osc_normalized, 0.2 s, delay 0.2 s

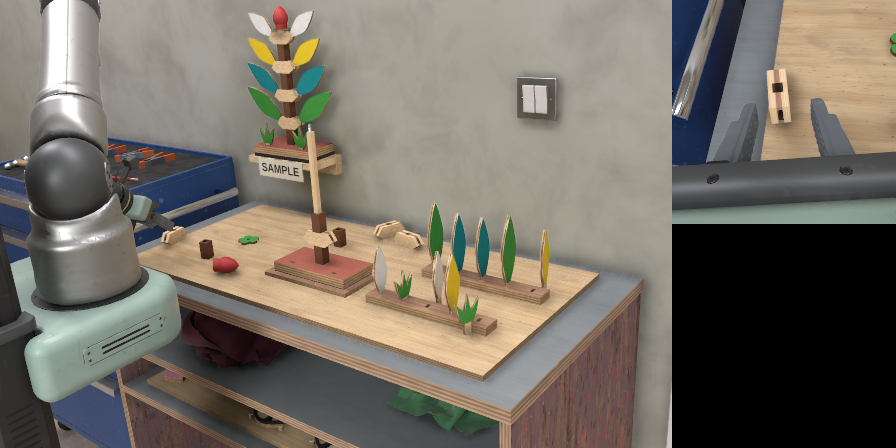R 443 401 70, 76 13 -64, 16 -99 0, 46. Base. Camera -467 -944 593, 70 63 -33, 65 -76 -8

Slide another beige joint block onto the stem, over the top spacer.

[0.000, 0.000, 0.000, 0.000, 0.000, 0.000, 0.17, 0.000, 0.000, 0.000]
